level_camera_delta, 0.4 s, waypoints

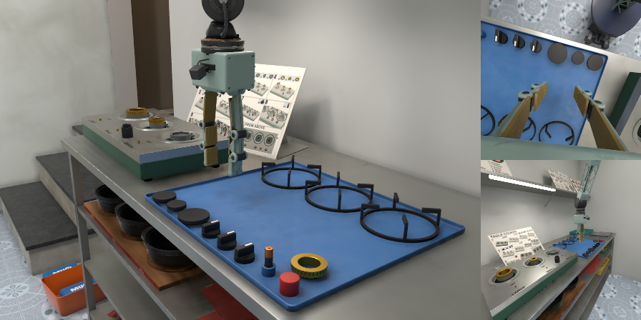R -40 312 980, -1 100 2, -66 -2 75, 74. Base. Camera 427, 0 30 95, 100 0 0

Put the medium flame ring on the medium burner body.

R573516366499509499500 B500500500
